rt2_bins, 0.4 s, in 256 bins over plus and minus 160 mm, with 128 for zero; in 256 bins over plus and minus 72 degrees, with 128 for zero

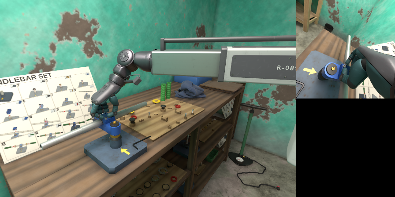R 576 498 131, 0 -1 -100, -1 100 -1, 0, tips 18 34 104, 19 62 104, 6 36 87, -9 31 78, -18 32 70. Base. Camera 16 683 433, 78 -52 -36, -55 -84 2

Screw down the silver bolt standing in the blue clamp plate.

0 129 130 128 129 128 161 255 128 128 128 128 128 128 128 128 128 128 128 128 128 128 128 128 128 128
